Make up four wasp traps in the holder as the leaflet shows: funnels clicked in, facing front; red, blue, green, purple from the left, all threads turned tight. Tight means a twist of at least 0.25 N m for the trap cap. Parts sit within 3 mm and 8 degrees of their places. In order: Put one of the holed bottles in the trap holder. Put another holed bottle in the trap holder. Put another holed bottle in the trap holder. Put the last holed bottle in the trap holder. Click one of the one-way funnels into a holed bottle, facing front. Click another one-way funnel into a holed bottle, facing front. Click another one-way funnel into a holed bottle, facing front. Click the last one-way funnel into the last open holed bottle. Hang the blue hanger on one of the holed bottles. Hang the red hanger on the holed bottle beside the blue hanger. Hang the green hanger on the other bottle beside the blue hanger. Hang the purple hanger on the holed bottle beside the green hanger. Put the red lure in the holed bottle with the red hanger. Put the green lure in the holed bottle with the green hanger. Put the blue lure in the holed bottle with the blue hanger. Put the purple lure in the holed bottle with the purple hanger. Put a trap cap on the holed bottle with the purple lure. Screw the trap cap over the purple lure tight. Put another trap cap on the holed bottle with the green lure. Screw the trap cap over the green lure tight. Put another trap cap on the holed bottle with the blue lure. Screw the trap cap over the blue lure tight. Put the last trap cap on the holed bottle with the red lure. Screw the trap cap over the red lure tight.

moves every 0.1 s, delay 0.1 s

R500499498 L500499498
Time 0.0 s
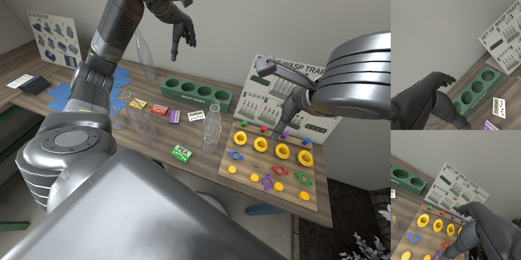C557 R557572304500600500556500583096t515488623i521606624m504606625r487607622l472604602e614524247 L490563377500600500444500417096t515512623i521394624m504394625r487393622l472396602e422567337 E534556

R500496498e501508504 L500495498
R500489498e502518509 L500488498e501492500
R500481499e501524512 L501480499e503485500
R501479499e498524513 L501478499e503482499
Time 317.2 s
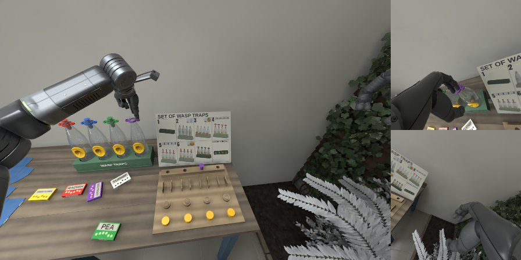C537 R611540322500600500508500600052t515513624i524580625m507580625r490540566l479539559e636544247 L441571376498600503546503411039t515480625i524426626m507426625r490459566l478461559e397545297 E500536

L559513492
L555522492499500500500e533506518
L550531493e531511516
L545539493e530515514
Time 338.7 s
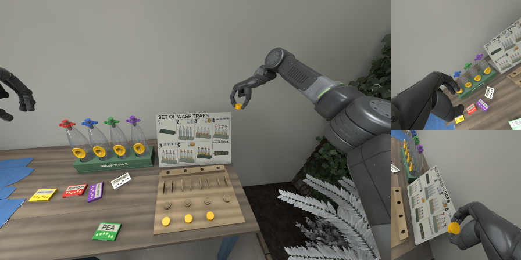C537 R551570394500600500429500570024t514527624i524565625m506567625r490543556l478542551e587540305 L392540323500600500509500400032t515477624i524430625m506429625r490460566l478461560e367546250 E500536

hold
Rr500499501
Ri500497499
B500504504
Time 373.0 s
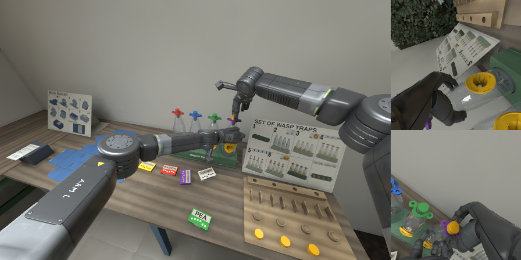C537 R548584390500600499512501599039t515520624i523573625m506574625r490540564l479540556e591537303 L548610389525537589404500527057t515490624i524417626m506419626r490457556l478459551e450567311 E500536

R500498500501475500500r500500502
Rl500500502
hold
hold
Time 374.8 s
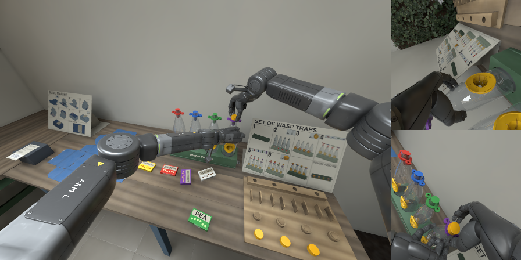C537 R548584391500600500481500598035t515522624i524572625m506572625r490540566l478539559e596540301 L548610388525537589404500527057t515490624i524417626m506419626r490457556l478459551e450567311 E500536

R499498499t500503499i499498499m500499500
Rt501513496i499496498m500497498r500500498l501500499
Rt503526490i498490496m500491495r500500497l501500497
Rt504532487i498484495m499485494
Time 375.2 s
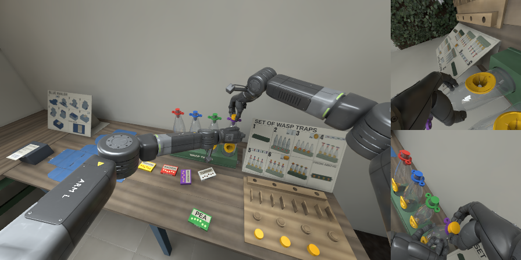C537 R548584391500600500481500598024t515528624i524566625m506568625r490540565l479539559e595540301 L548610389525537589404500527057t515490624i524417626m506419626r490457556l478459551e450567311 E500536

Rt503530488r500500497l501500497
Rt503530488i497483494m499483493r500500497
Rl500500498
Ri498484495r500500497l500500498
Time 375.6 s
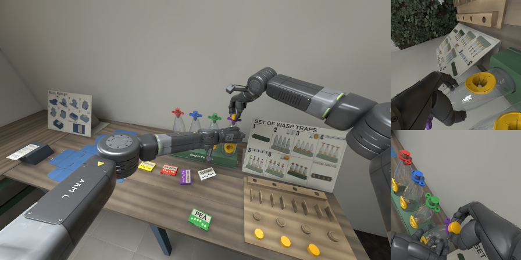C537 R548584391500600500481500598022t515529624i523565625m505567624r490540561l479540555e596540301 L548610388525537589404500527057t515490624i524417626m506418626r490457556l478459551e450567311 E500536

Rt503531487m501485494l500500498
hold
Rr500501498l500501498
R499497499
Lt504465493m500515497
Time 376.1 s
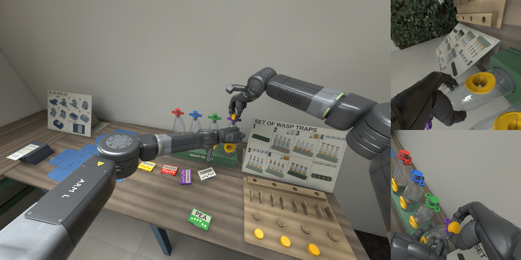C537 R548584391500600500481500598022t515529624i524565625m507567625r490540559l479540553e596540301 L548610388525537589404500527057t515490624i524417626m506418626r490457556l478459551e450567311 E500536

Rm499484493r499501499l500501499
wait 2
R498498498501506500500r500501499
R498498498501513500500
R498497498501518500500
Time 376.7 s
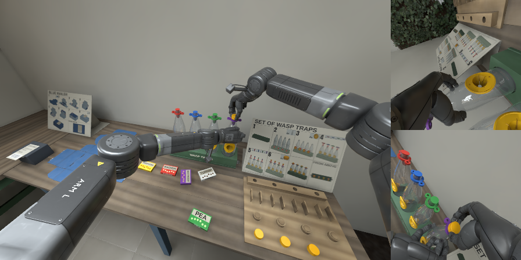C537 R548584391500600500483500599022t515529624i524564625m506567625r490542557l478541551e595540301 L548609388525537589404500527057t515490624i524417626m506419626r490457556l478459551e450567311 E500536

R499497499500519500500
R499498499500519500500
R499498499500519499500
R499498499500519499500t509531487i497487495r500501499
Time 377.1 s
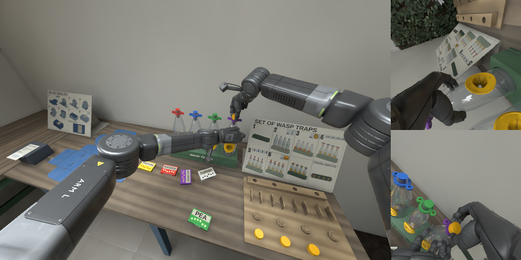C537 R548584391499600500506500600021t510530623i525563625m507568625r490542556l478541551e593538302 L548609388526537589404500527057t514490624i524417626m506418626r490457556l478459551e450567311 E500536

R499497498500519499500
R499498498500519500500t513531487m499482492 Lt506465492
R499498498500518500500
R499498499500514500500t516531488m498481492e486495505
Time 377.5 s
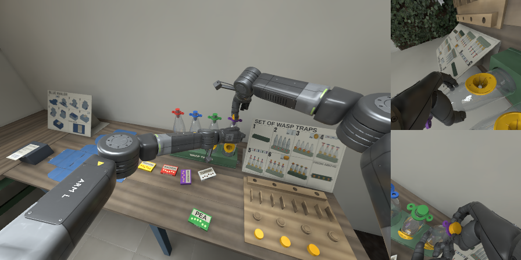C537 R548584391500600501530499595020t507530623i525562624m507568625r490543556l478541551e589537303 L548609388526537589404500528057t513490624i524417626m506418626r490457556l478459551e450567311 E500536

R499498499500510499500t518531488
R500497499500508499500 Lt507465492
R499499498500498500500t520531487 L499499498500500500500
hold
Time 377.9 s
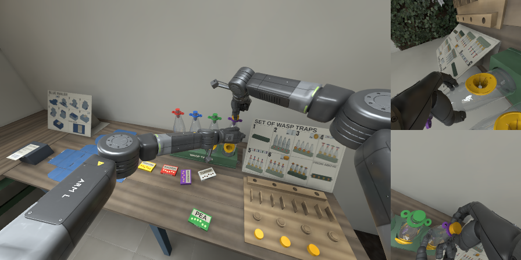C537 R548584391500600501543499590020t506530623i524562624m506568625r490543556l478541551e585535304 L548610388526537589404500528057t514490624i524417626m506418626r490457556l478459551e450567311 E500536

Rt521532487
R499498499
hold
R498498499500499500500t520532486i497487496 Lt508465492
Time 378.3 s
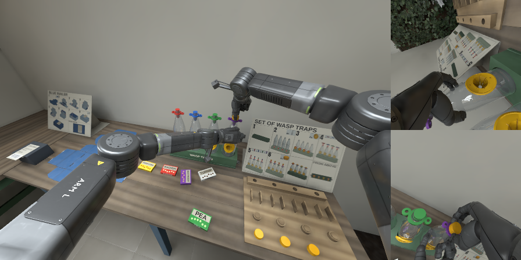C537 R548584391500600501539500592021t509530623i525562624m506568625r490543556l478541551e587536304 L548610388527537589404500529057t514490624i524417626m506418626r490457556l478459551e450566312 E500536

R499498499500493500500t510532486i497486496m499478491
R499498498500487500500t492516493i498490497m500486495
R499498497500483500500t491510496
R499498497500482500500t492509497m501492497
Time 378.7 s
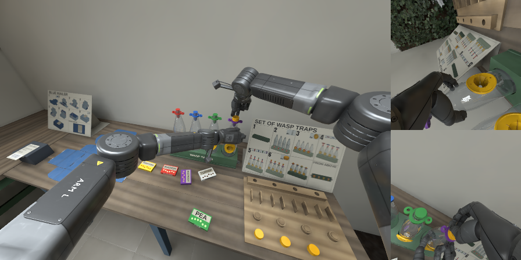C537 R548584391500600501532499595000t527551617i522557623m504557622r490543556l478541551e589537304 L548609387527537589404500529057t516490624i524416626m506418626r490457556l478459551e450566312 E500536

R498499498500482500500t491504499i500491497m501494498 L498499503
R498499498500484500500t493500501i500493498m500496499
Rt491490504i501500500m500503501r500499503l500499501
R499500497499495500500t490476506i501510501m500513502r500499504l501498505
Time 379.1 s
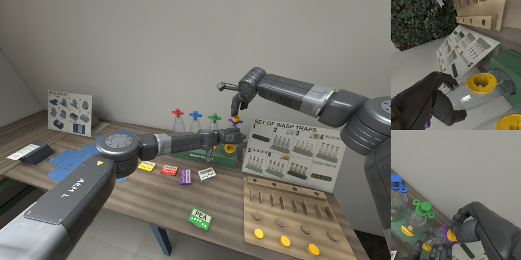C537 R548584391500600501510499600000t526551618i523558624m506556623r490543556l478541551e592538302 L548610387526537589404499529055t516488624i524417626m507419626r490457556l478459551e450566312 E500536

Rt490470506i501515501m501517502r500498508l501498508 Lt505469494m499516496
R500501497499493499500t491467506r500499504
R501503497499482499500t491469504
R501501499500476499500t491477501r500500502 Li497520497m499517496
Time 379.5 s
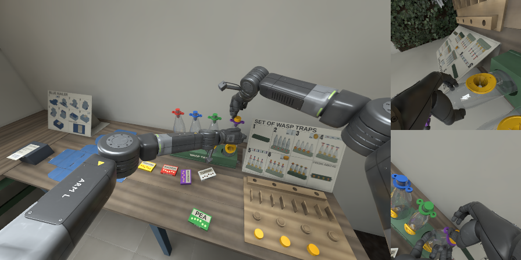C537 R547583391499600500504500600026t520530623i524572626m506571625r490541563l479539558e593539302 L549610387526537589404499529052t515485624i524417626m507418626r490457556l478459551e451566312 E500536

R499499499501482500500t498496500m500501500l500500501
R499498498501492500500t501506500
R499499498t502509500r500500502 Lt504468493i499517498m500513497
Rt502506500
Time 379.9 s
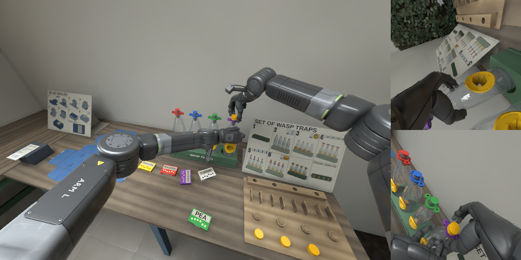C537 R548584391500600500481500598045t513514624i524574626m507574625r490541564l479539560e596542301 L548610388526537589404499528053t517487624i523418626m506420625r490457556l478459551e450566311 E500536

Rr500499501
hold
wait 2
Lt502468493
R499499498
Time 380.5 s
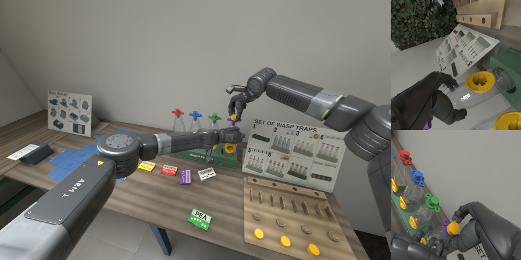C537 R548584391500600500481500598039t515520624i524574626m507574625r490540566l479539560e596542301 L548610388526537589404500528053t517487624i523418626m506420625r490457556l478459551e450567312 E500536

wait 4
R499498498499500500500t500503500i500497500m500498500
Rt500508500i500491500m500492500
Rt500512500i500488500m500488500 Lt501469493
Rt500504499i500498499m500498499
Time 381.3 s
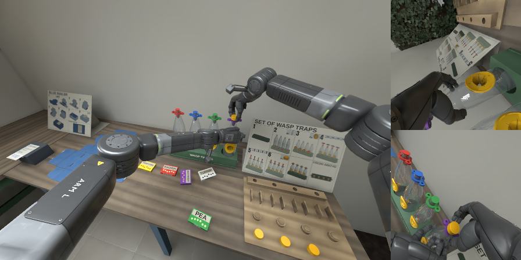C537 R548584390500600499481501598033t515523625i524570626m507571625r490540566l479539560e596542301 L548610388526537589404500528053t517487624i523418626m506420625r490457556l478459551e450567311 E500536

Rt501515496i499494498m499495498r500501498l500500498
Rt503528490i498488496m499490495r500500497
Rt504533486i497483494m499485493r500500497l501500497
Rt504531487i497483494r500500497
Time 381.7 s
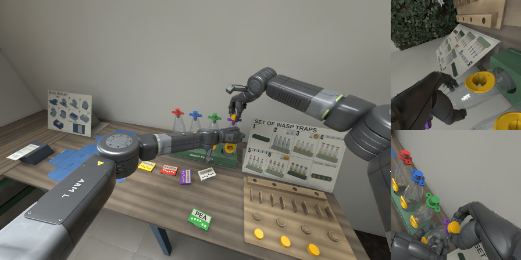C537 R548584390500600499481501598023t515529624i524566625m506567625r490540564l478539558e596542301 L548610388526537589404500528053t516487624i523418626m506420626r490457556l478459551e450567311 E500536

Rt504531487i497481494m500483494r500500497l501501497
Rr500500497
Rr500500497l500500498
Rm499484493r500500497l500500498
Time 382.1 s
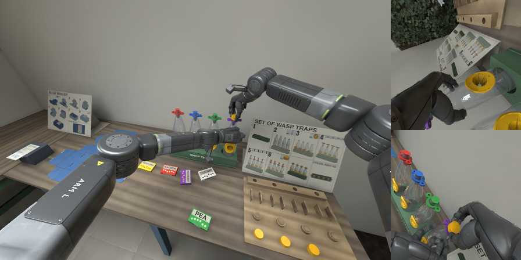C537 R548584390500600499481501598022t514529624i523566625m506566625r490540561l479540555e596542301 L548610388526537589404500528054t516487624i523418626m506420626r490457556l478459551e450567311 E500536

R498498499501504500500e498495500
R499498499501510500500r500501498l500501498
R499498498501516499500 Lt501467492i499518497
R499498498500519499500t506532486
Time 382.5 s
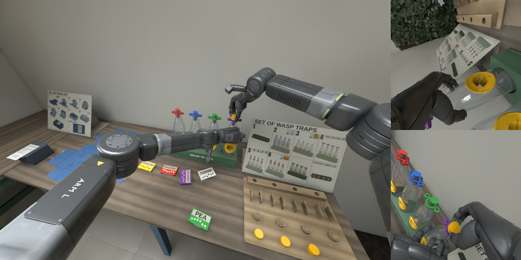C537 R548584391500600500486500599022t513529624i523565625m505566625r491540558l479540553e595540301 L548610388526537589404500528055t516489624i523417626m506419626r490457556l478459551e450567311 E500536

R498498498500519499500t508533486i498483494r499501499l500501499
R499499499500519500500
R499499499500516500500
R499499499500512500500t512533486m500482492r500502499
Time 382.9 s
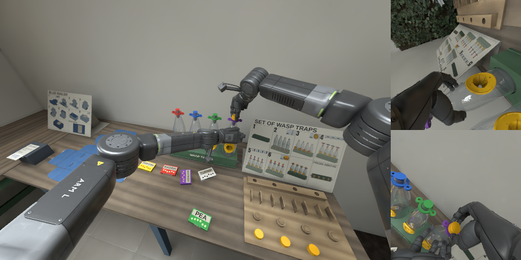C537 R548584390500600500510500600021t510529624i524564625m505567625r490542556l478541551e593538302 L548610388527537589404500529057t514490624i524417625m506419626r490457556l478459551e450567311 E500536

R499498498500509499500
R499498498500507499500
R499498498500507500500
R499499499500507500500t514533486i497486495
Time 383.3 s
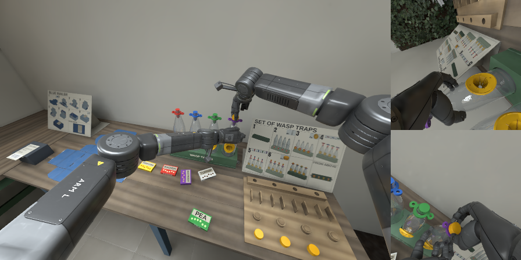C537 R548584390500600500523500597021t509529623i524563625m506567625r490543556l478542551e590537303 L548610388527537589404500529057t514490624i524417625m506419626r490457556l478459551e450567311 E500536

R499499499500507500500
R499499499500506500500
R499498498500507500500t515533486 Lt505465493
R499498498500507500500e493496502
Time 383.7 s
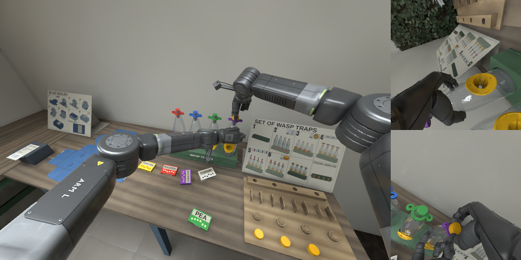C537 R548584390500600500530500595021t509529623i524562625m506568625r490543556l478542551e589537303 L548610388527537589404500529057t513490624i524417625m506418626r490457556l478459551e450567311 E500536

R499498498500507499500t516533486m499481492
R499499499500507499500
R499499499500499500500t517534485 L499499499500500500500
L499498499
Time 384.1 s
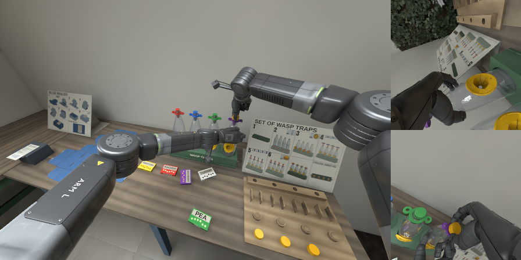C537 R548584390501600501538499593021t510529624i524562625m506567625r490543556l478542551e587536304 L548610388527537589404500529057t514490624i524417625m506419626r490457556l478459551e450566312 E500536

hold
R499498498500501500500 Lt506464492i498517498
hold
R498498498500501500500t517534485i496485494
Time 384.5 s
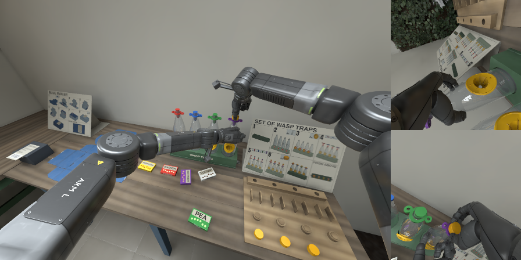C537 R548584390500600501534499594021t511529624i524563625m506567625r490543556l478542551e588536303 L548609388528537588405500530057t514490624i524417625m506419626r490457556l478459551e450566312 E500536

R499499499500497500500 L498499499
R499499499500491500500
R500499499500488500500t506530486i498487495m499481491
R499498498500486500500t491512495i500490497m500488495
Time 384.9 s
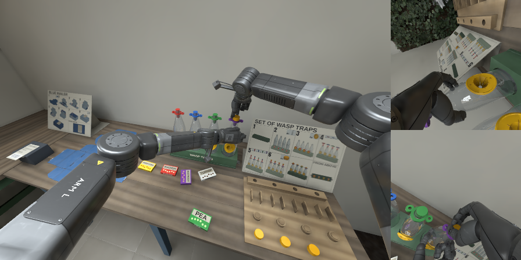C537 R548584391500600501530499595000t529550617i521556622m506560623r490543556l478542551e589537303 L549609387528537588405500530057t514490624i524416625m506418626r490457556l478459551e450566312 E500536

R498498498500486500500t490508497i500490497m500490496
R498498498500486500500t492508497m500491497
R498498497500489500500t491500501i500496499m500498499r500499502l500500501
R498498497500493500500t490481506i501510501m500511502r500499504l501497503 Lt505472495i498515498m499513497
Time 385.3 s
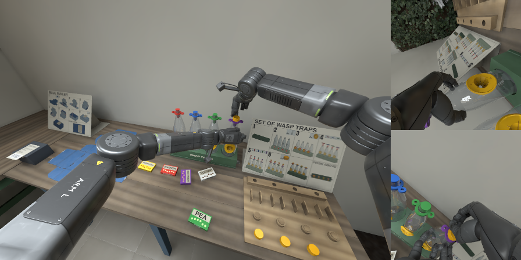C537 R548584391500600500512500599000t528552617i522556623m506556622r490543556l478542551e592538302 L548609387527537589404500530057t515489624i524416625m506418626r490457556l478459551e450566312 E500536

R498498497500496500500t488466508i502520502m501520503r500498508l501498507 Lt502489499i499506500m500505499
R499499498500497500500t488463507i501519501m501520502r500499505l500499504 Lt500501500i500500501m500501500
Rt489464504l500500503 Lt501503500i499500500m500501500
R499499499500498500500t493482500m500504500r500500502l500500502 Lt500502500i500499500m500499500
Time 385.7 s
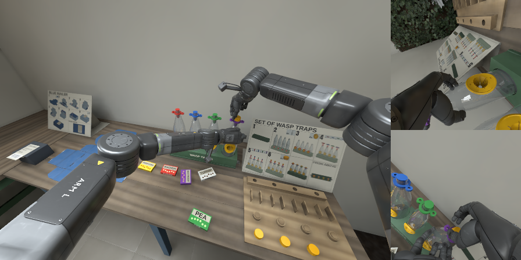C537 R548583391500600500505500600034t519525624i524574625m506574625r490541563l479539557e593539302 L548610388527537589404499529059t514490624i524415626m506416626r490457556l478459551e450566312 E500536

R498498498500498500500t499497499 Lt500502500i500498500m500498500
Rt502505500r500500502l500500502 Lt500505500i500495500m500495500r500501501l500500501
Rt502506500 L499498498t500509500i500491500m500491500r500502503l500501503
Rr500499501 L499498497t500503500i500496500m500496500r500503504l501503504
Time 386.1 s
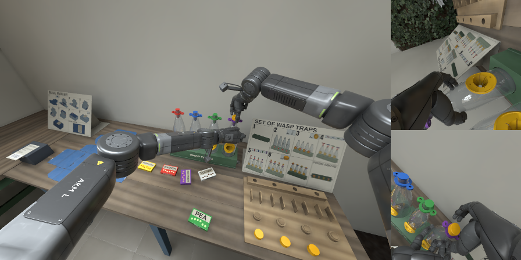C537 R548583390500600500503500600051t514512624i523578625m506578625r490541565l478539559e594539301 L548610388527537589404500529065t515494624i524412626m506414626r490457556l478459551e450566312 E500536

Rr500499501 L497495493500499500500t500505500i500494500m500494500r500502506l501502505
Rl501500500 L494492487500498500500t500505500i500494500m500494500r500501504
L492489483i500496499l500500503
L491488481500498500500i500500499r500500502
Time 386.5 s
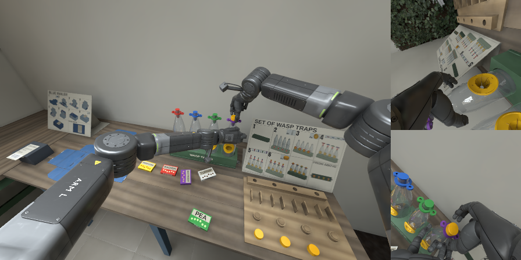C537 R548583390499600500503500600048t515515624i523578625m506578625r490540566l478539559e594539301 L547608386526538589404500528082t515501624i524403626m506406626r490460562l479461556e448566312 E500536

L492487479r500500502l500500502
L493487478r500500502
L494489481r500500502
L495492486l501500501
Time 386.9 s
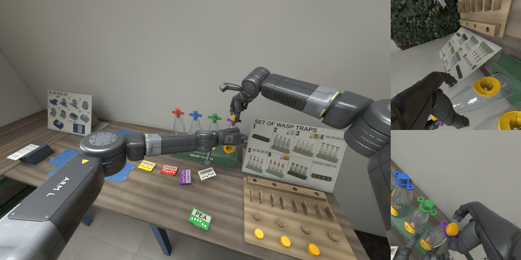C537 R548583390500600500503500600048t515515624i523578625m506578625r490540566l479539559e594539301 L544604379524538589404500526086t515504624i524403625m506403626r490460565l478461559e441565312 E500536

L497495492
hold
hold
hold
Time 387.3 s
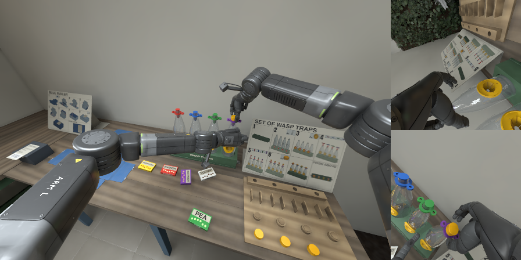C537 R548583390500600500503500600048t515515624i523578625m506578625r490540566l479539559e594539301 L543602375524538589404500526086t515504624i524403625m506403626r490460566l479461560e438564312 E500536

hold
R498499497t500505500i500496500m500495500
R497499496500500499500t500504500i500498500m500498500
R497499496t500501500
R498499497t500501500i500499500m500499500
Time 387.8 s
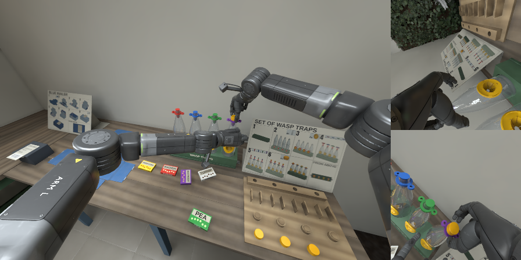C537 R547584390500600500503500600042t515519624i523575625m506575625r490540566l479539559e594539301 L543602375524538589404500526086t515504624i524403625m506403626r490460566l479461560e438564312 E500536

Rt501508499i500496500m500495499r500500499l500500499
Rt500501500i501500500m500499500r499500500l500500501
Rt500506499i500497500m500497499r500500499l500500499
Rt499500500i500499500m500499500r500500501l500500501
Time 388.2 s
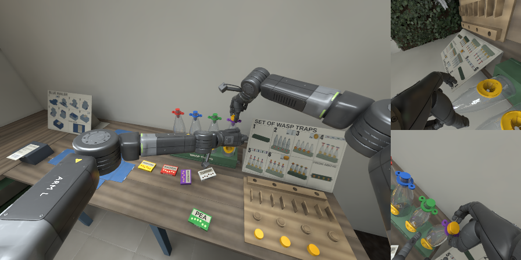C537 R547584389500600500503500600036t515522624i524574625m506573625r490540565l479539559e594539301 L543602375524538589404500526086t515504624i524403625m506403626r490460566l479461560e438564312 E500536

Rt500506500i500493500m500493500
Rt500509501i500489500m500490501
Rt500502500i500499500m500499500l500500499
Rt501508498i499498499m500498499r500500497l500500498
Rt501515495i499496498m500496497l501500497
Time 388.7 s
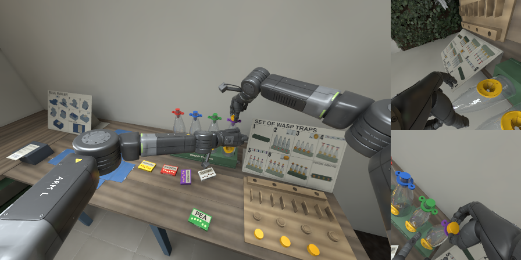C537 R547584389500600500503500600026t515526625i524567626m506567626r490540566l479539560e594539301 L543602375524538589404500526086t515504624i524403625m506403626r490460566l479461560e438564312 E500536

Ri499493498m499493497r500500497
Rt501514496i499492498m499492497r500500497l501501497
Rr500500497
Ri499492498r500500497l500500498
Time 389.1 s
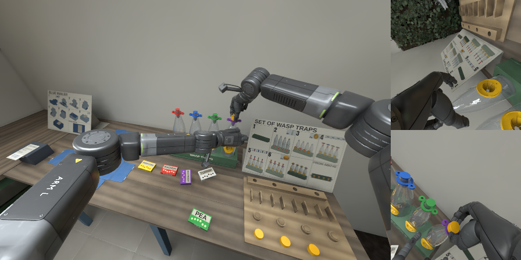C537 R547584389500600500503500600023t515529623i523568625m506567624r490540563l479540556e594539301 L543602375524538589404500526086t515504624i524403625m506403626r490460566l479461560e438564312 E500536

R499499499r500500497l500500498
R499500499
Rr500501497l500501498
R498500498
R498500496501500500500
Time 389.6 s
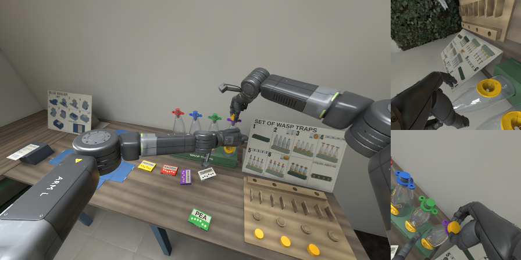C537 R547584390500600500503500600023t515529624i523567625m506567624r490540558l479540553e594539301 L543602375524538589404500526086t515504624i524403625m506403626r490460566l479461560e438564312 E500536

R497500493502500499500t501514496r500501499l500501499
R498499494502502499500
R499499496501504499500e499495499
R500499498500506500500r499501499l500500499
